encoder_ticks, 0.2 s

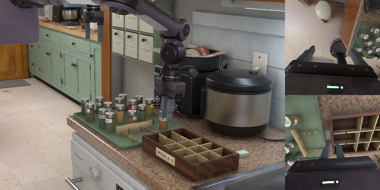R joints 89 65 -112 89 -72 2 117, 443 -404 108, -9 0 -100, -5 -100 0, 19. L joints 124 41 -126 98 -74 23 142, 511 242 291, 0 0 -100, 0 -100 0, 110. Torso joints 932. Base. Camera -370 -1468 527, 54 80 -25, 83 -55 1
3059,2787,778,3058,1229,2071,3374,19,3457,2513,611,3157,1205,2309,3662,110,932,0,0,2048

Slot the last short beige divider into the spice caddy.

3040,2750,807,3120,1239,2033,3470,19,3458,2514,611,3159,1205,2308,3663,110,932,0,0,2048
